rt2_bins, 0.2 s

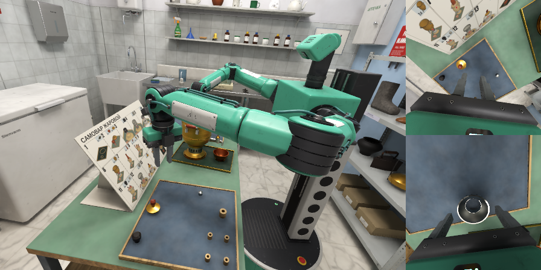R 563 -236 89, 0 0 -100, -98 21 0, 102. L 660 336 182, 0 -1 -100, -81 -58 0, 31. Base. Camera 557 852 541, -3 -90 -44, -100 0 8

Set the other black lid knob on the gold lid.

0 128 128 128 128 128 128 18 140 166 113 129 130 133 184 128 128 128
